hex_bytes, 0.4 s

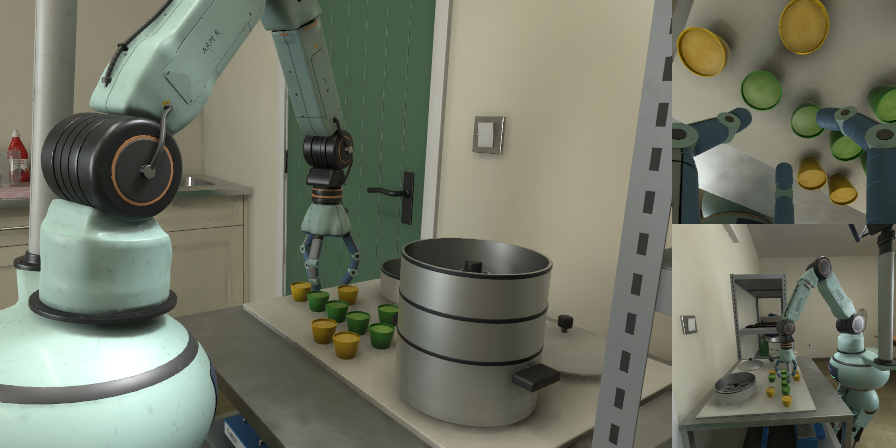R -13 302 976, 0 100 -1, 64 0 -77, 66, tips 0 -41 146, 36 20 146, -35 20 146. Base. Camera 394, 1 19 98, 100 -3 0

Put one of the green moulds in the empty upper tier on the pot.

80B6CE8F37FB7FF725887800800800800800800800800800800800800
